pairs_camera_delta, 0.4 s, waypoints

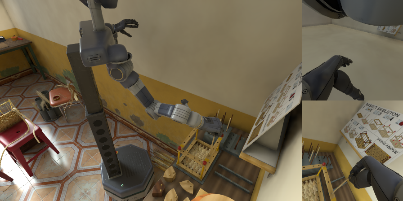R 295 155 816, 34 70 63, 94 -29 -19, 0, tips 16 43 122, 16 60 126, 5 50 122, -10 40 66, -21 39 60. L -132 -516 1286, 87 16 46, -49 32 81, 96, tips 15 12 123, 21 -106 124, 4 -106 125, -13 -107 122, -28 -104 102. Base. Camera 980, -5 -79 -62

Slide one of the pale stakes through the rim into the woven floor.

R: position x=+5 y=+81 z=+61 rotation rx=+0.9 ry=-0.2 rz=+0.1 thumb thumb_x=+0 thumb_y=+4 thumb_z=-1 index index_x=+0 index_y=-2 index_z=-1 middle middle_x=+0 middle_y=+0 middle_z=+0 ring ring_x=+0 ring_y=+0 ring_z=+0 little little_x=+0 little_y=+0 little_z=+0 | L: position x=+0 y=+0 z=+0 rotation rx=+0.0 ry=+0.0 rz=+0.0 | base forward=+0 left=+0 turn_left=+0.0
